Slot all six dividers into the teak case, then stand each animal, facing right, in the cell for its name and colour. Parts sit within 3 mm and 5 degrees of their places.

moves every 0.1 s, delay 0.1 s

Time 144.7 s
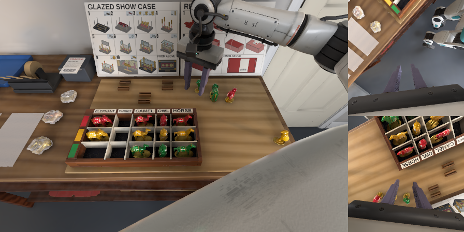C553 R520605359499600500412500548045e584543322 L384572248500600500580500440032e370533181 E475553

R544501524500472499500
R539502521500478500500
R529506515501486500500
R518508509501494499500
R508506504
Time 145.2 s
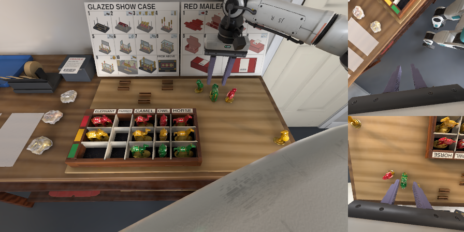C553 R540607370499600500400499509045e594542317 L384572248500600500580500440032e370533181 E475553

hold
hold
hold
R499512500
R499523500
R500525500
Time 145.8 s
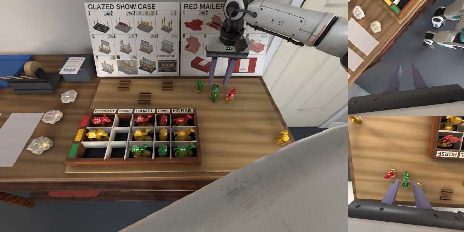C553 R541610370500600500400500508045e594543317 L384572249500600500580500440032e370533181 E475553

R500518500500500500460
R500510500500500500460
R500503500500500500460
hold
R500500500500500500476
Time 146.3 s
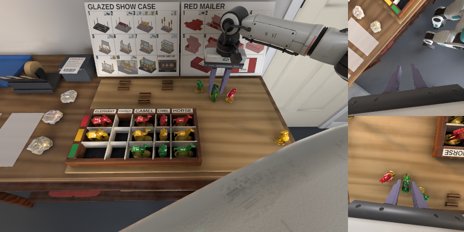C553 R541618370501600500400501508024e594545317 L384572248500600500580500440032e370533181 E475553

hold
R500498500
R500489500
R499476500e502489500
R499460500e501484501
R495452497e499484502
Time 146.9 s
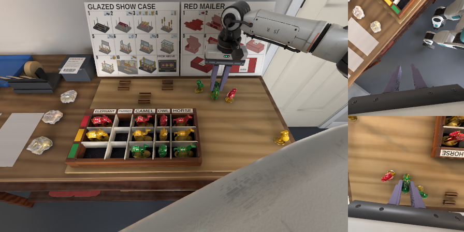C553 R541613370500600500400500508023e594543317 L384572248500600500580500440032e370533181 E475553

R479461487500504500500e495488504
R462477476500509500500
R453490470499515500500
R450497469499520500500
R449501469499523500500
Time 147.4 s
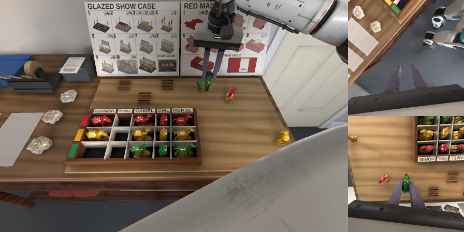C553 R527596361500600500402500522023e589538320 L384572248500600500580500440032e370533181 E475553

R449501469500523501500
R450500468500523501500
R450499468500523501500
R449500469500523500500
R449500469500524500500
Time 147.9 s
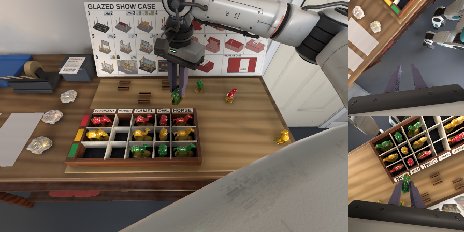C553 R499596344500600500420500560023e571540326 L384572248500600500580500440032e370533181 E475553

R450500469500524501500
R450500469500523501500
R450500469500523501500
R449500469500523501500
R449500469500523501500
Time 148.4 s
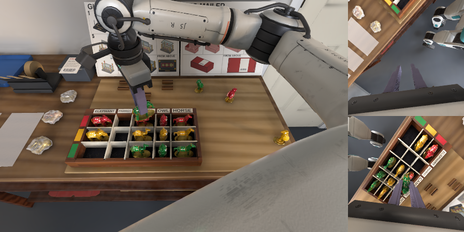C553 R471596327501600500454500589023e545540327 L384572248500600500580500440032e370533181 E475553

R450500469500523501500
R450500469500522501500
R451501469500519501500
R457510473500513501500
R466519479501507501500
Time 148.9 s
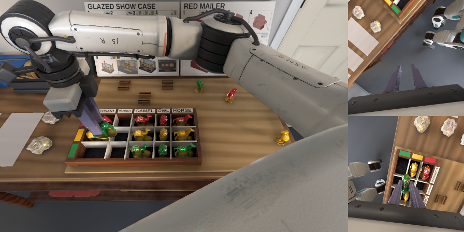C553 R443597310501600500493501600023e517540318 L384572248500600500580500440032e370533181 E475553

R481522489
R495520498500500500500
R501512501
R501504500
hold
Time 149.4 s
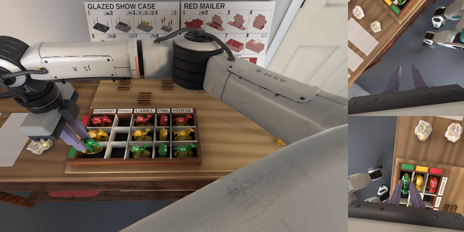C553 R434606305501600500500500600023e508543312 L384572248500600500580500440032e370533181 E475553

hold
R501507500
R502515499
R501519499
R500518500
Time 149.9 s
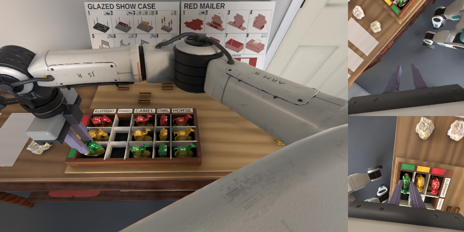C553 R435610304501600500499500600023e509545312 L384572248500600500580500440032e370533181 E475553

R500514500
R500509500500500501510
R500505500500500501509
R500502500500500500500
R500501500
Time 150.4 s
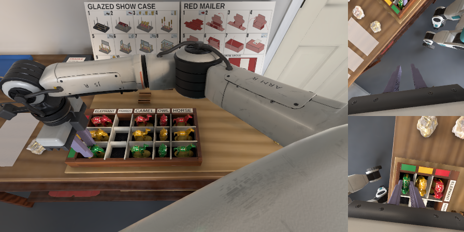C553 R434616304500600500499500600023e509548312 L384572248500600500580500440032e370533181 E475553

hold
hold
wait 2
R500488500
R503477501
R517474502500503500500
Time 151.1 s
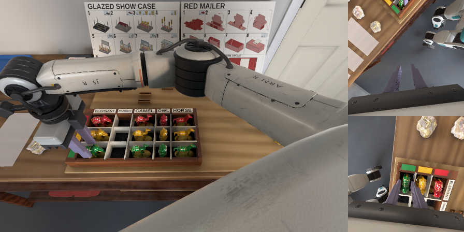C553 R435613304500600500499500600032e509547312 L384572248500600500580500440032e370533181 E475553

R533477503500507500512
R547486504500516500500
R554495505500526499500
R554500505499532499500
R552501504499534499500
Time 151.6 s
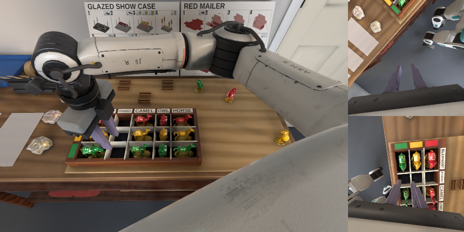C553 R456604306499600501529499596032e527545322 L384572248500600500580500440032e370533181 E475553

R551501504499535499500
R551501504499535499500
R551501504499535499500
R551501504500535499500
R551501504500535499500
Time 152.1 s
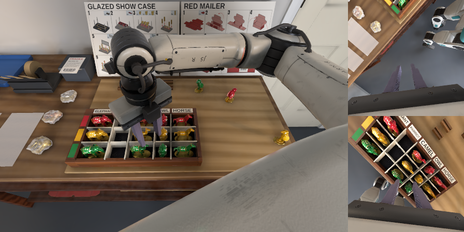C553 R484605308499600500581501558044e554548327 L384572248500600500580500440032e370533181 E475553

R551500505499535499500
R551500505499534499500
R550501504499534499500
R550501504500535499500
R550500505500535499500
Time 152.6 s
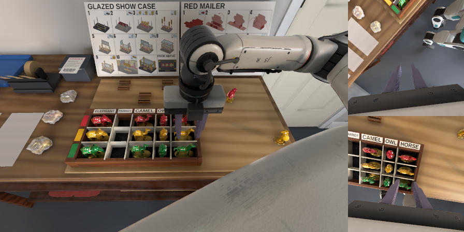C553 R512605311499600500600501496044e583548321 L384572248500600500580500440032e370533181 E475553

R550500505499534499500
R550500504499534499500
R550500504500534499500
R550500505500534499500
R550500505500534500500
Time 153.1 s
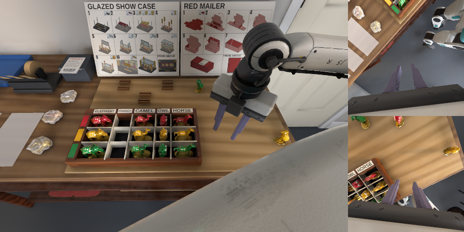C553 R539605313500600500577500436044e611542303 L384572248500600500580500440032e370533181 E475553

R550500505500534500500
R550500504500534499500
R550500504500534499500
R551500505500534500500
R552500505500532500500
